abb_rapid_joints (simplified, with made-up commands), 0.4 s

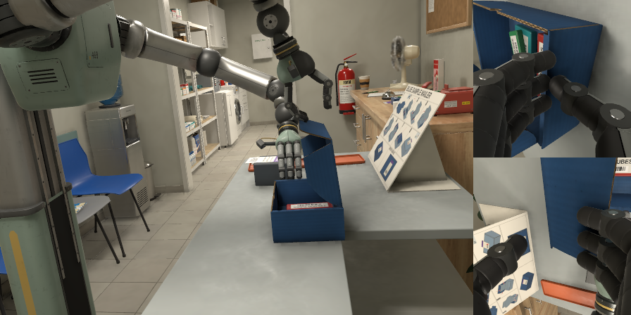R joints 104 8 -104 84 -71 -5 -10, 633 19 270, 36 5 -93, -93 8 -36, 45, tips 0 -32 145, 23 30 146, 0 30 146, -23 30 146. L joints 67 40 -93 73 -43 33 32, 567 99 82, -6 -77 -64, 6 64 -77, 0, tips 0 6 144, 23 -6 147, 0 -8 148, -23 -6 147. Torso joints 834. Base. Camera 500 -980 393, -7 97 -22, 99 5 -10
T_ROB_R: MoveAbsJ [103.6,8.5,-103.7,83.9,-71.3,-5.5,-10.2], v10, fine, tool0;
T_ROB_R: g_MoveTo 44.7;
T_ROB_R: Set_thumb [0.0,-31.9,144.8];
T_ROB_R: Set_index [23.0,29.9,146.3];
T_ROB_R: Set_middle [0.0,30.5,146.5];
T_ROB_R: Set_ring [-23.0,30.2,146.4];
T_ROB_L: MoveAbsJ [66.9,39.7,-93.3,73.1,-42.7,32.8,31.6], v10, fine, tool0;
T_ROB_L: g_MoveTo 0.0;
T_ROB_L: Set_thumb [0.0,6.4,144.3];
T_ROB_L: Set_index [23.0,-6.3,147.2];
T_ROB_L: Set_middle [0.0,-8.5,147.5];
T_ROB_L: Set_ring [-23.0,-6.1,147.3];
Set_torso [833.7];
Set_base [0.0,0.0,0.0];

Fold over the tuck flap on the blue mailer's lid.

T_ROB_R: MoveAbsJ [99.0,9.6,-105.3,95.9,-70.5,-14.6,-0.3], v300, fine, tool0;
T_ROB_R: g_MoveTo 44.5;
T_ROB_R: Set_thumb [0.0,-32.0,144.8];
T_ROB_R: Set_index [23.0,30.1,146.7];
T_ROB_R: Set_middle [0.0,30.7,146.5];
T_ROB_R: Set_ring [-23.0,29.5,146.3];
T_ROB_L: MoveAbsJ [66.7,39.1,-93.8,72.3,-42.7,32.4,31.4], v20, fine, tool0;
T_ROB_L: Set_thumb [0.0,5.1,143.9];
T_ROB_L: Set_index [23.0,-1.0,145.3];
T_ROB_L: Set_middle [0.0,-4.2,145.8];
T_ROB_L: Set_ring [-23.0,-0.8,145.4];
Set_base [0.0,0.1,0.0];
